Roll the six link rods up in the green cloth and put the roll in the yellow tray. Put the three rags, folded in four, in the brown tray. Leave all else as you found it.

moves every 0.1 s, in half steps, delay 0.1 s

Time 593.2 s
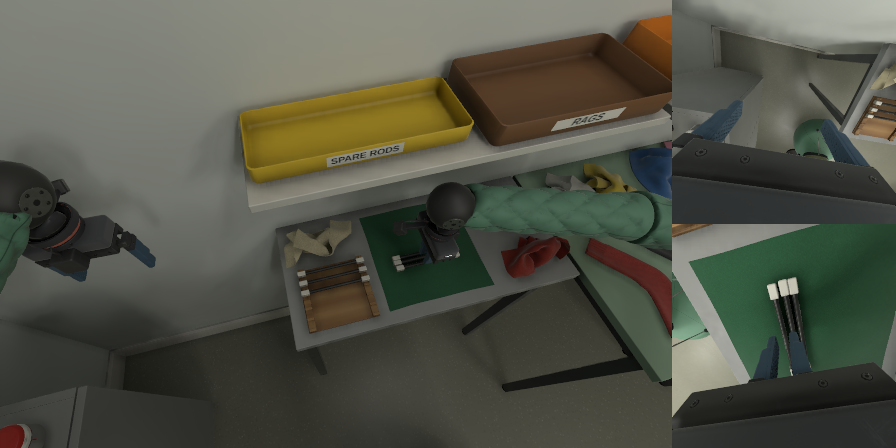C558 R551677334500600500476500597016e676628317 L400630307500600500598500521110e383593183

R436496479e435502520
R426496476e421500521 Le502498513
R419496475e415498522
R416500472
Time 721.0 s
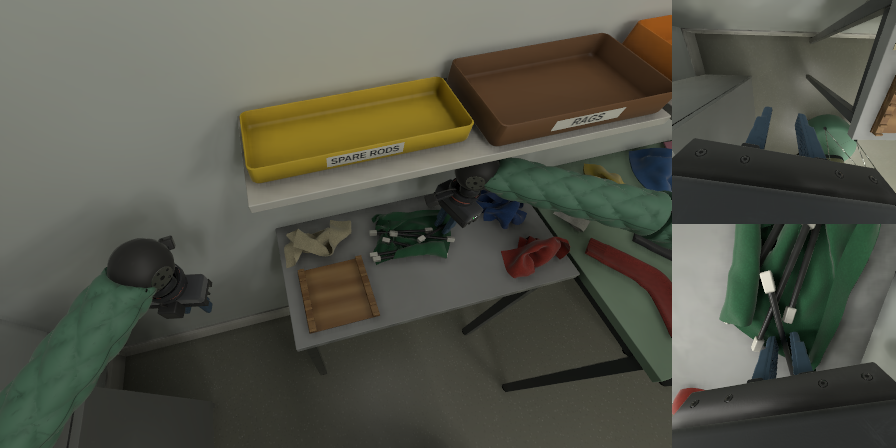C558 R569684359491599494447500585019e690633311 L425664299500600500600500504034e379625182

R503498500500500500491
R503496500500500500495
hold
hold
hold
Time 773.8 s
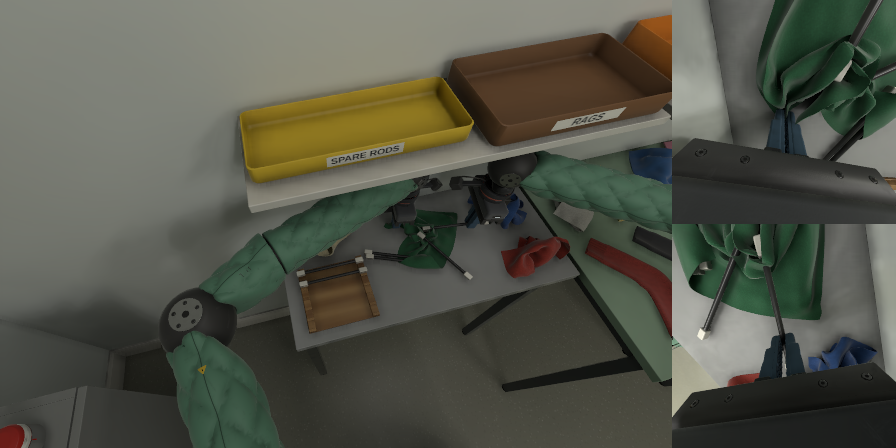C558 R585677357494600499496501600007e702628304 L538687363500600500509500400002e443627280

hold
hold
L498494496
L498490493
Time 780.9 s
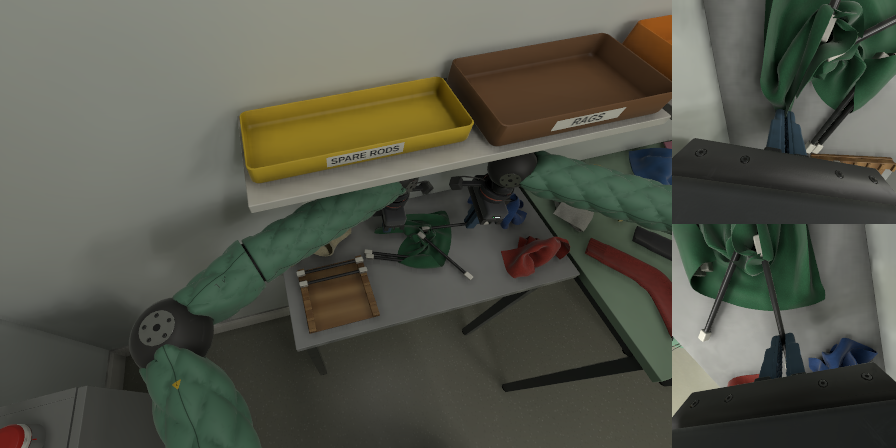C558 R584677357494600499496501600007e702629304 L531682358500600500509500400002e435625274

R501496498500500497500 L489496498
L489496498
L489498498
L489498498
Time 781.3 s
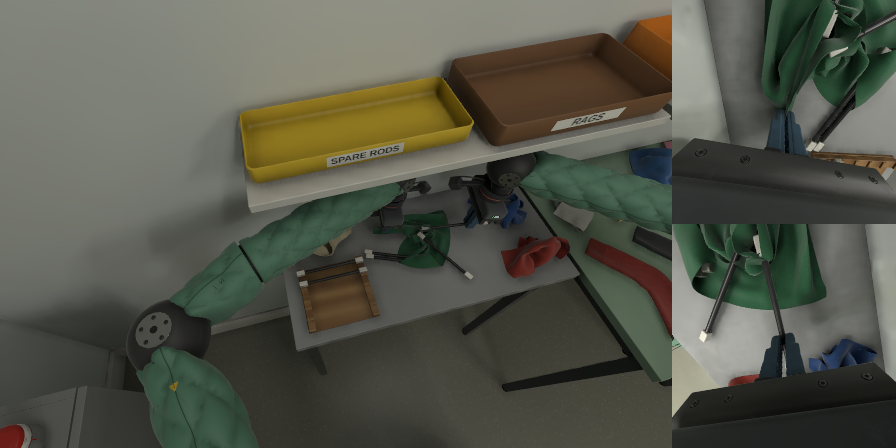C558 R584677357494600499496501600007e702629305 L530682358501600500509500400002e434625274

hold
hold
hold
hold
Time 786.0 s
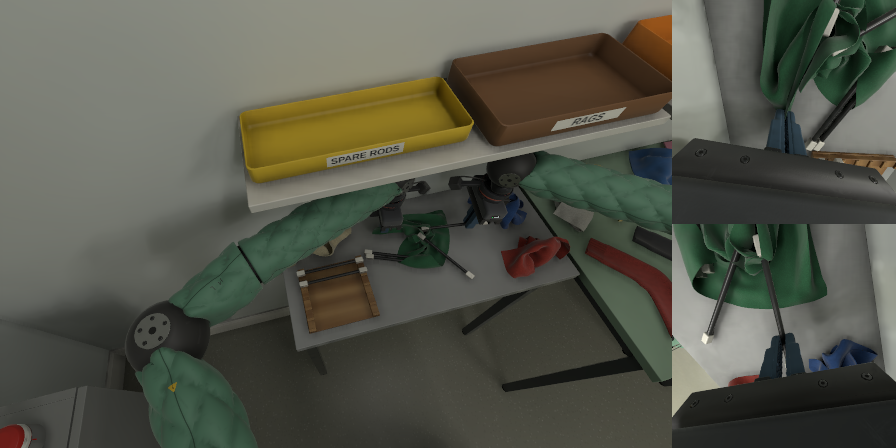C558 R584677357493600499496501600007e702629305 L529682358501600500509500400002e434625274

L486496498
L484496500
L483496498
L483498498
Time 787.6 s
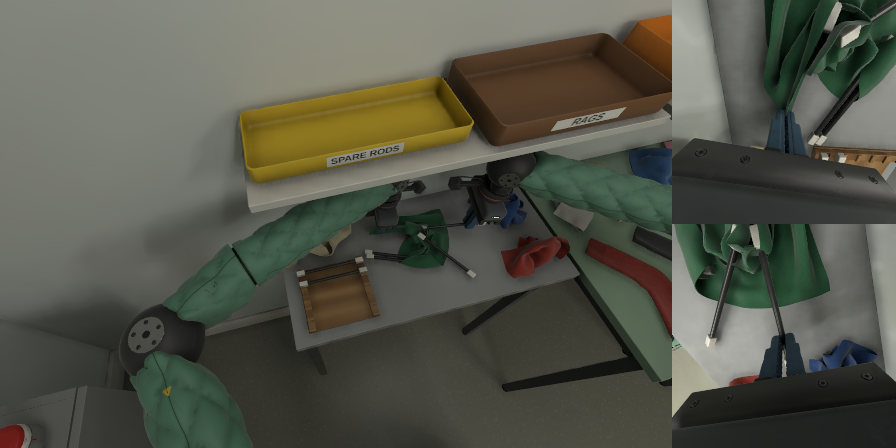C558 R583677357493600499496501600007e702629305 L527681357501600500509500400002e432625272

hold
hold
hold
hold
hold
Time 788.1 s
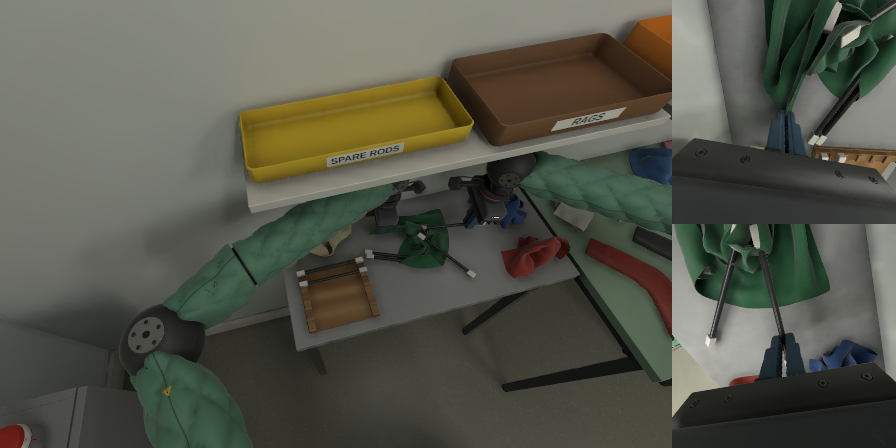C558 R583677357493600499496501600007e702629305 L527681357501600500509500400002e432625272

L499500502
L510500501
L521498500
L528496501
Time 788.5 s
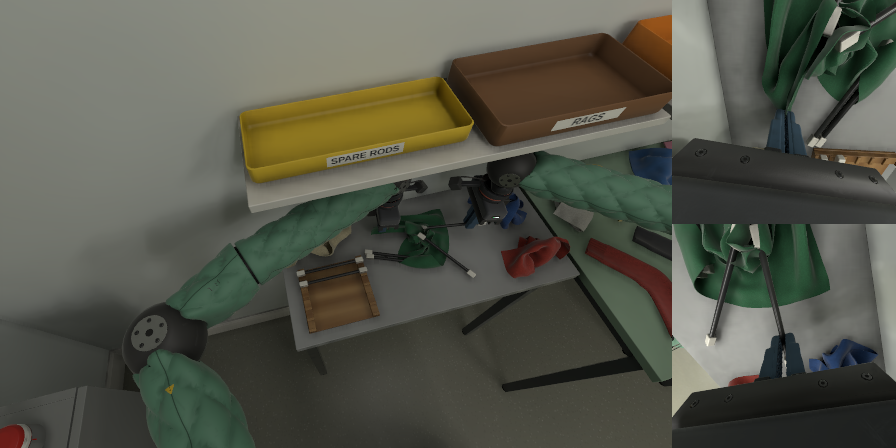C558 R584677357494600499496501600007e702629304 L528682358501600500509500400002e434625273

L527496499e528500519
L521498497
R498496493501504498500 L511496494501500498500
R498494487501508498500 L505496491
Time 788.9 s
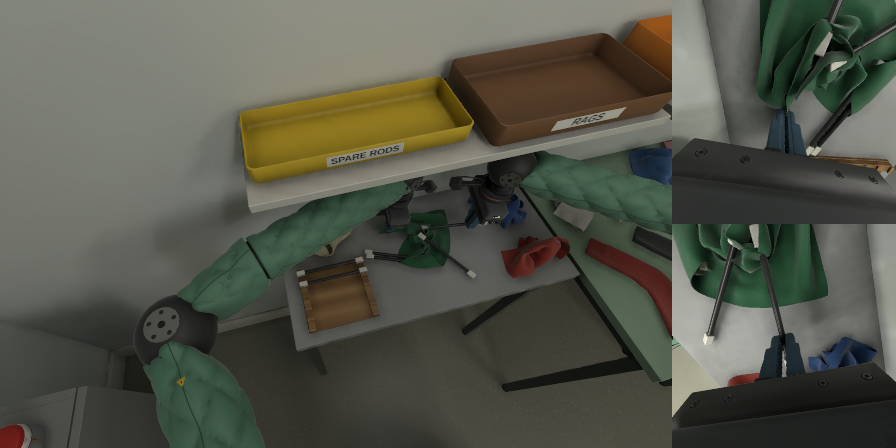C558 R585677357495600499496501600007e702629305 L534682358499600500509500400002e437624276

R497496482501514496500 L501496490500498497500
R497496476500518494500 L501498490501498496500
R496496470500524494500 L501496490502498494500
R496494468501526496500 L502496489501498493500
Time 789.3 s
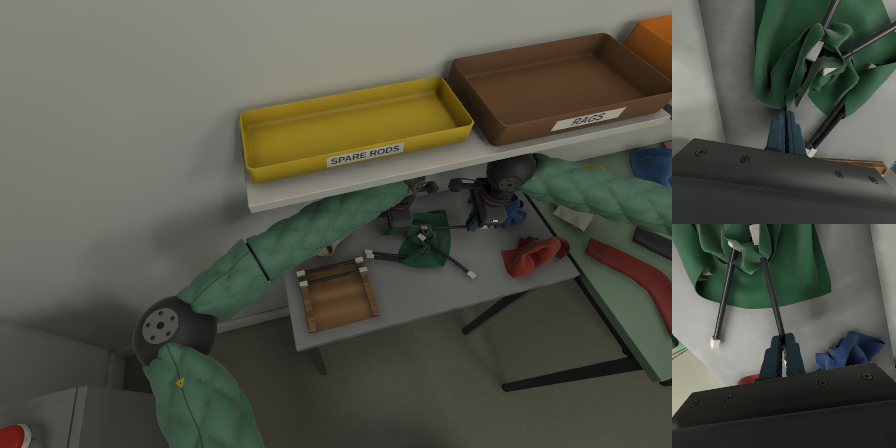C558 R584677354498600500508501600007e702628304 L535682356502600501510500400002e436625275

R496494468500528497500e495498503 L502496489501498493500
R493496468500528497500e493500505 L502496489501498493500
R491498471500528497500e493500505 L502494489502498491500
R489498470498528499500 L502496486501496490500
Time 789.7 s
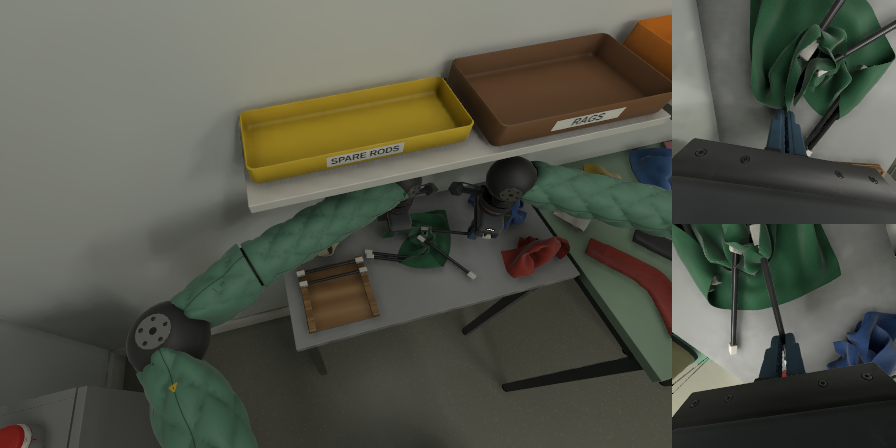C558 R583676347500600500527500596007e702627304 L535681354507600501511501401002e433626273

R490496472500532500500 L500496487501496490500
R487496473500532500500 L502494489501496490500
R485498471500534500500 L502494489502496489500
R484498473500534500500 L502494489502496489500
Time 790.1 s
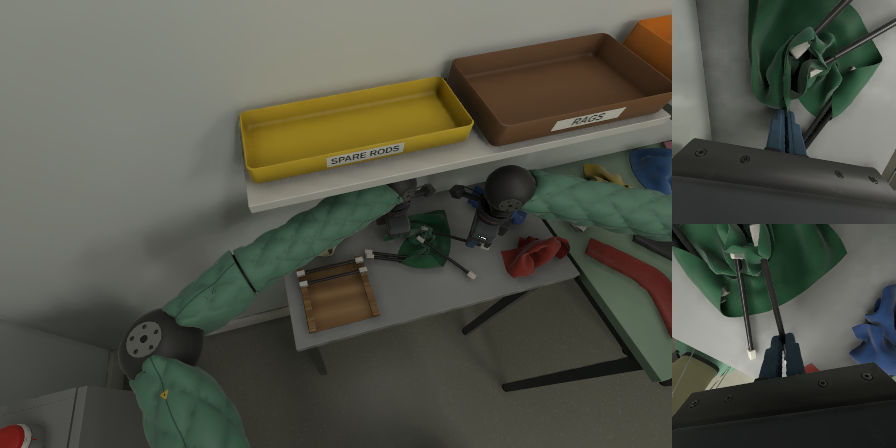C558 R581676342500600500548500587007e701627305 L536681352514599502514500401002e430629270

R483496474500532500500 L500494487501496490500
R480496477500532500500 L502494489501496490500
R480496480500534500500e480502511 L502494489504498490500
R479498482500534500500e480496511 L502496489504498490500
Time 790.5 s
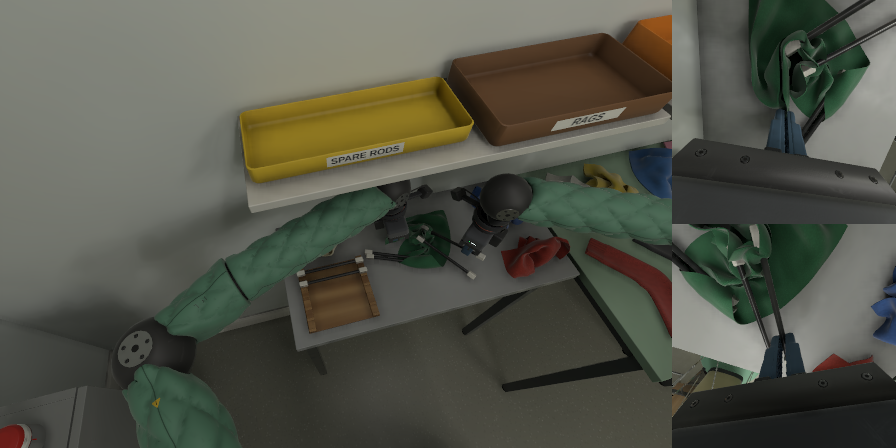C558 R578676337500600500568500573007e699627306 L536680350521598504517500401002e426631268

R477496480500534500500e475500513 L502496489501496490500
R474496481500536500500 L501494490501496490500
R475496483500534500500 L501494490502498491500
R475498483500534500500 L501494490501498493500
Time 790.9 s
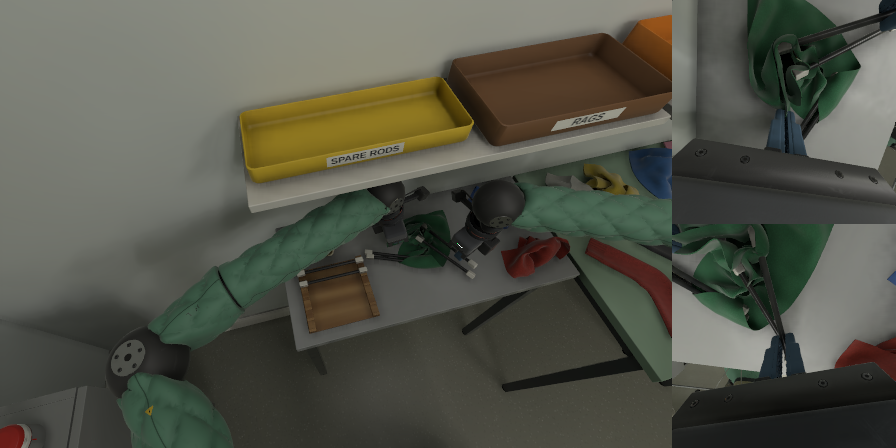C558 R573676334500600500584500554007e696627308 L537680348528596506519500402002e424634265

R478498486500532500500 L501494490501498493500
R479498487500530500500 L499496492501498493500
R482496490500524500500 L500496494501498496500
R487496491498518499500 L500496494500498497500
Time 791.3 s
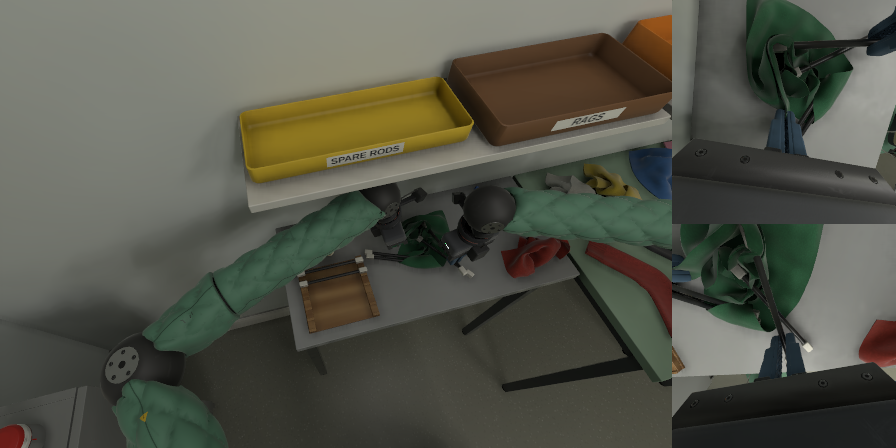C558 R568676331499600500593501536008e692627310 L537680347532594507521500402002e422635264

R494496495500512500500
R498498499501506498500
hold
hold
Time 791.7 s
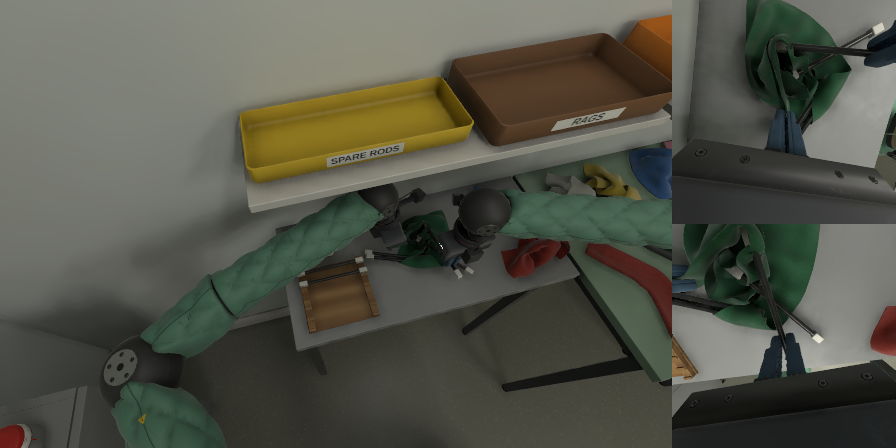C558 R566676330500600500595500530008e691627311 L537679347533594507521500402002e422636263

hold
hold
hold
hold
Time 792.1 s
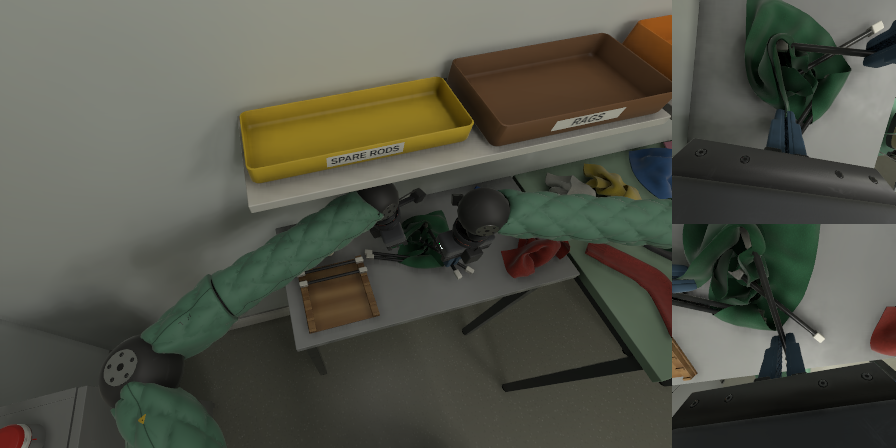C558 R566676330500600500595500530008e691627311 L537679347533594507521500402002e422636263

hold
hold
hold
hold
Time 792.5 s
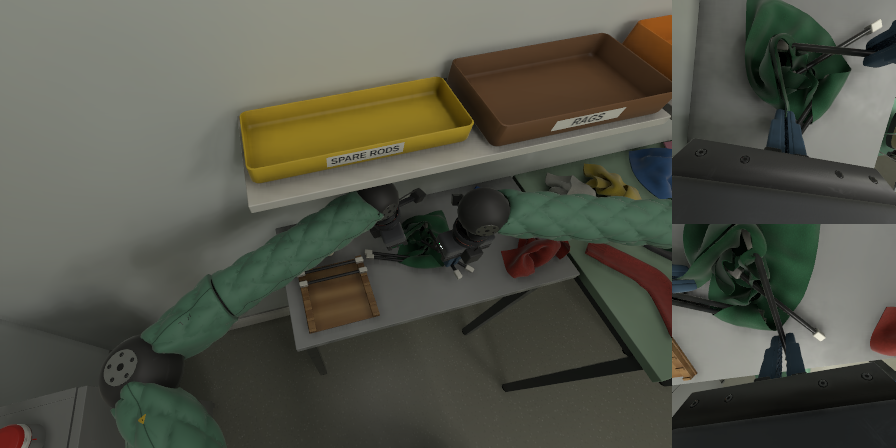C558 R567676330500600500595500530008e691627311 L537679347533594507521500402002e422636263

hold
R501496498498502509500 L497496497
R500496500495502515500
R503498500494502522500e533522483 L498496496
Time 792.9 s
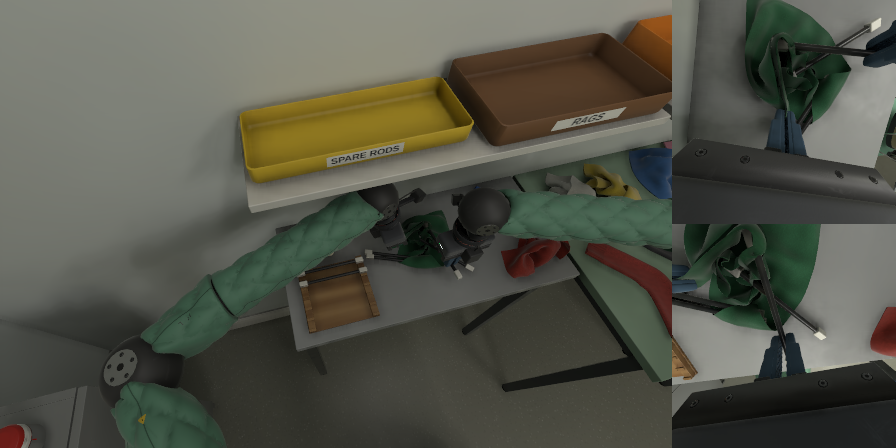C558 R566676330498600499595502530008e692627310 L537679347533594507521500402002e422636263

R500498500493502526500 L500496494
R501498498491502529500 L498496493
R500496500489502531500 L497496495
R500496500491504532500 L497496495
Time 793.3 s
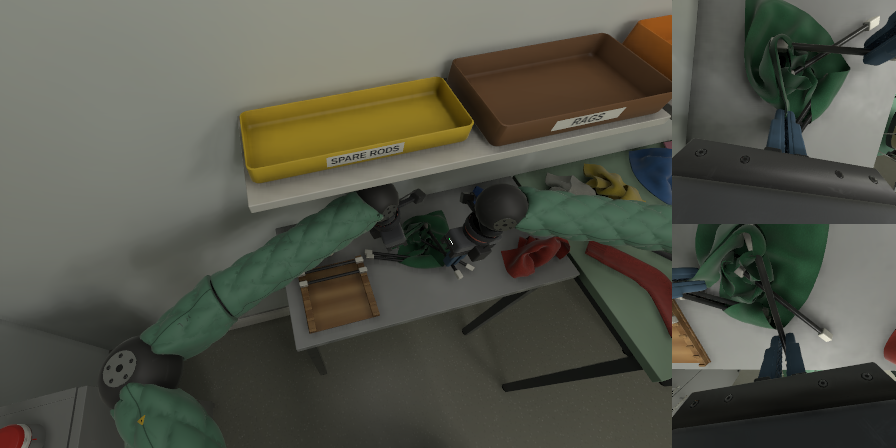C558 R567676330478597493593523530008e702634304 L537679346533594507521500402002e421636263

R500496500491504532500 L497496495
R498496499491502532500 L497496492
R498496499491502532500 L497496492
R498498499491502532500 L495496493
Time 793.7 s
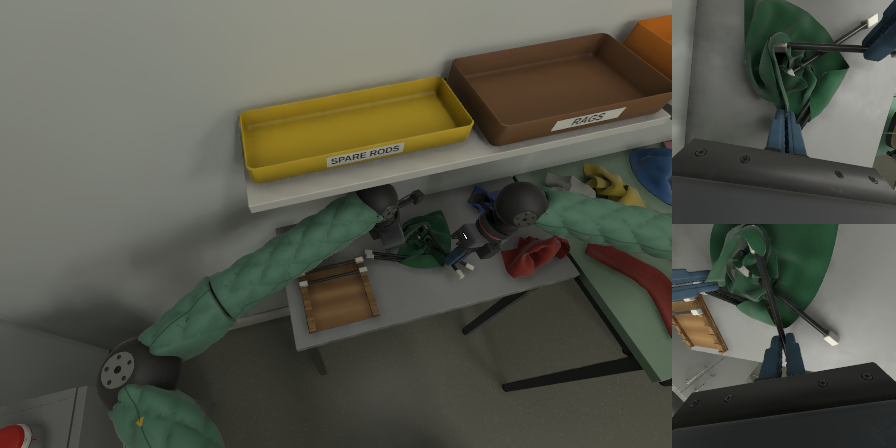C558 R566676330457589486585545527007e710641298 L537679345533594507521500402002e420636262

R498498499489502531500 L497496495
R498496499491502532500e525536474 L497498495
R498496499490502533500 L497498495
R498496499490500533500 L495496493501500498500
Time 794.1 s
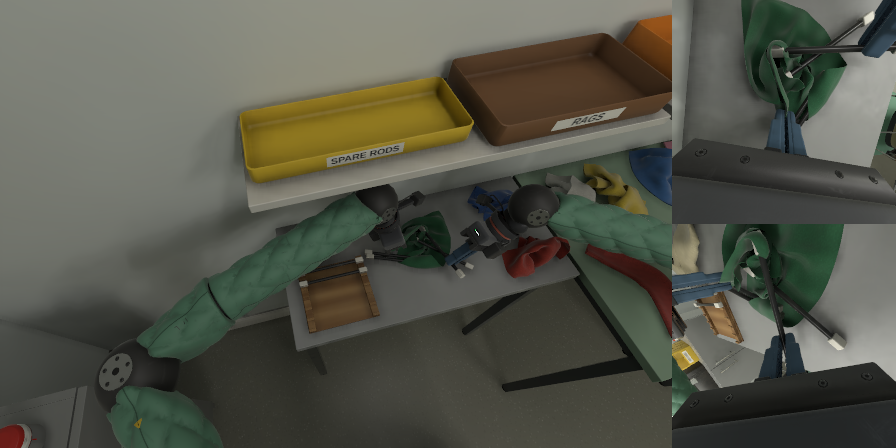C558 R566676330438576481573565523007e717648292 L537679344533594507521500402002e420636262

R498498499490500533500
R497498500491502532500 L497498495
R500498500492502528500
R498496499493502523500 L497496495
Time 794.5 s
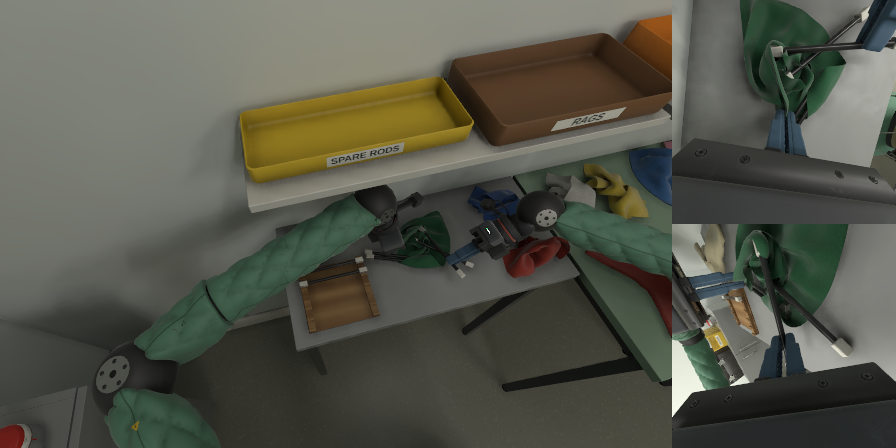C558 R566676330423559475556581518007e721657287 L536679344533594507521500402002e419636261

R498496499496502517500
hold
hold
hold
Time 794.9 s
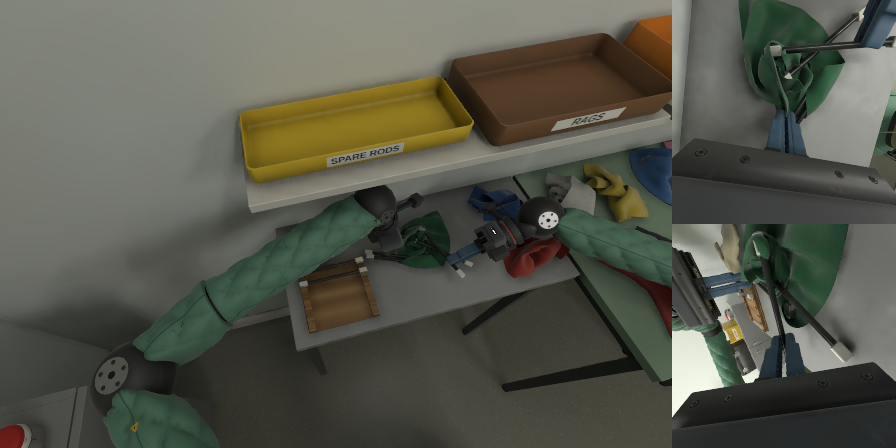C558 R566676330417550474548587515007e722660285 L536679343533594507521500402002e419636261

hold
R501496498
L498498496
R501496498
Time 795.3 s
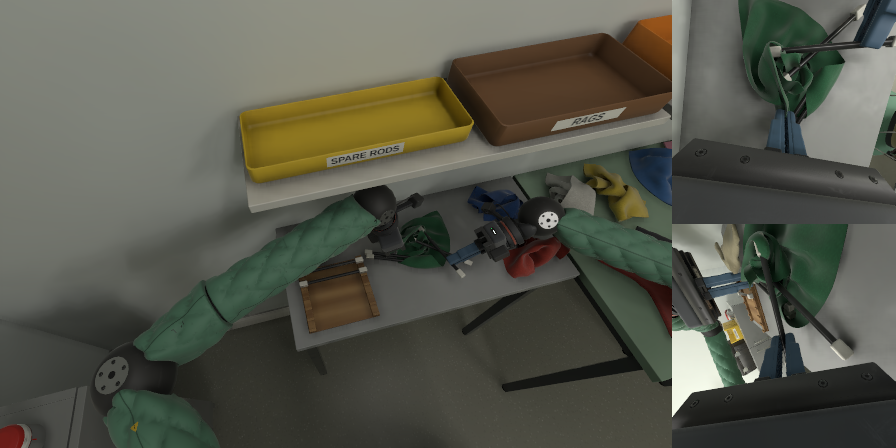C558 R566676330417550474548586515007e722660284 L536679343533594507521500402002e419636261

hold
hold
hold
hold
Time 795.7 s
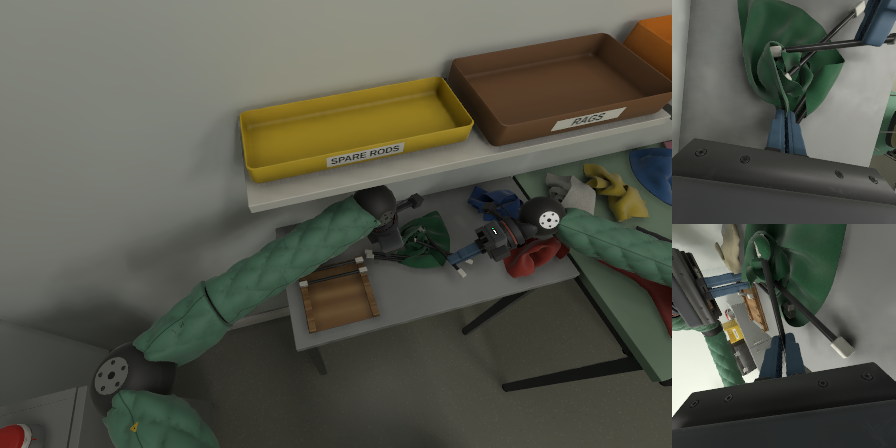C558 R566676330417550474548586515007e722660284 L536679343533594507521500402002e419636261

hold
hold
hold
hold
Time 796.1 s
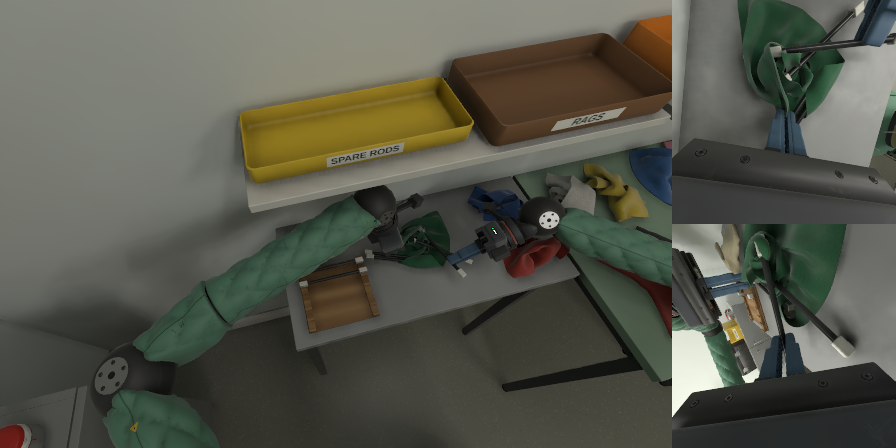C558 R566676330417550474548586515007e722660284 L536679343533594507521500402002e419636261

hold
hold
R498498499501502493500e494488510 L497496497500500500510
R498500499506502484500 L498496499500500500516
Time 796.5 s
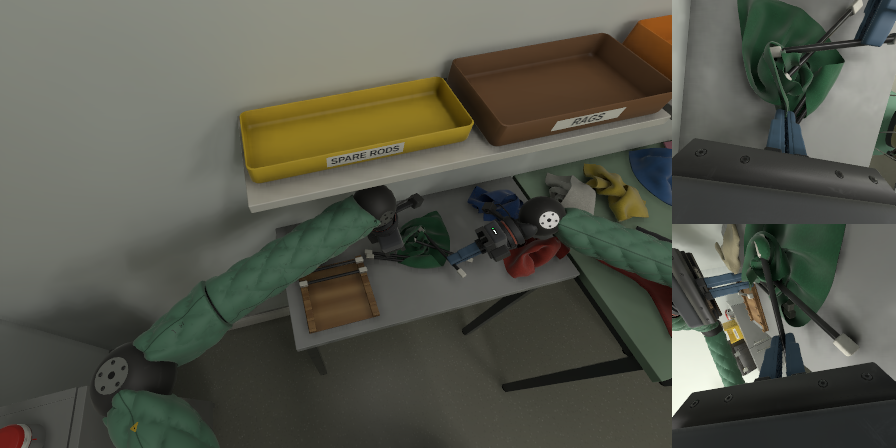C558 R566676330418550474548586515007e722659285 L536679343533594507521500402002e419636261

R498498499508500475500
R498498496508500472500
R498498496511500469500 L495496496
R498500499512500465500 L493492496501500498500
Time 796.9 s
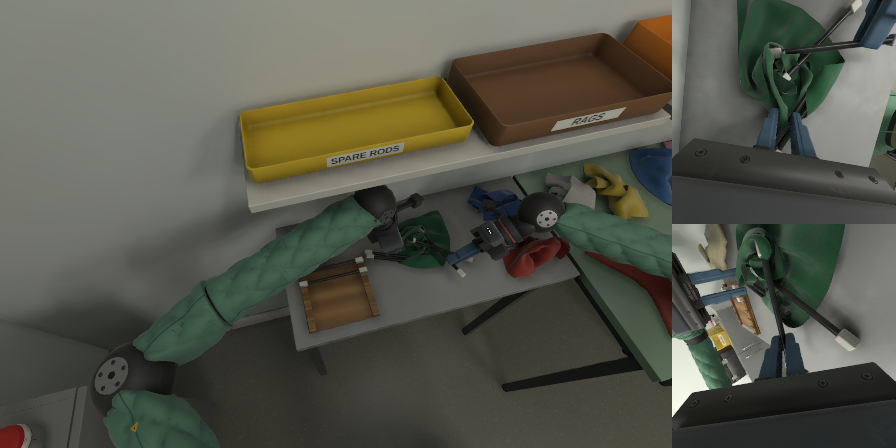C558 R566676330426563477560578518007e720653288 L536679343533594507521500402018e419636261

R498498499511500462500 L490488496503498497500
R498496499511500462500 L488484495504498495500
R500496497511500462500 L485482493505498494500
R500496497511500462500e452460540 L480480493505498494500
